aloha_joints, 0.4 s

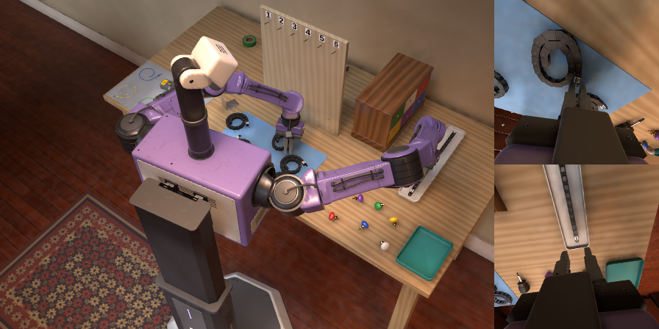R joints 117 55 29 75 -43 -69 32, 534 -487 114, 0 0 -100, -16 -99 0, 30. L joints 93 -11 36 53 -17 -69 71, 510 -25 22, -21 -4 -98, 19 -98 0, 8. Torso joints 810. Base. Camera -662 -608 1597, 52 34 -78, 48 -88 -7
[1.616, -0.195, 0.637, 0.922, -0.297, -1.205, 1.236, 0.09, 2.036, 0.964, 0.502, 1.303, -0.746, -1.208, 0.552, 0.32, 0.810, 0.000, 0.000, 0.000]

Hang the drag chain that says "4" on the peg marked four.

[1.688, -0.210, 0.587, 1.078, -0.473, -0.984, 1.309, 0.10, 2.029, 0.963, 0.503, 1.300, -0.746, -1.202, 0.549, 0.32, 0.812, 0.000, 0.000, 0.000]
